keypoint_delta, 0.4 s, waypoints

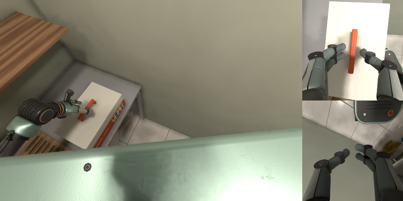R 224 832 93, -2 99 15, -99 0 -10, 12, tips 0 -15 146, 12 14 147, -12 14 147. L -345 598 261, 9 88 46, 92 10 -37, 31, tips 0 25 145, 12 -23 146, -12 -25 147. Base. Camera 1606, 0 90 44, 100 0 0

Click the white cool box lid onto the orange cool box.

R500500501504500500495500499t500500500i500500500m500500500 L498496501499498501507500498t500498501i500501501m500503500 B500500500
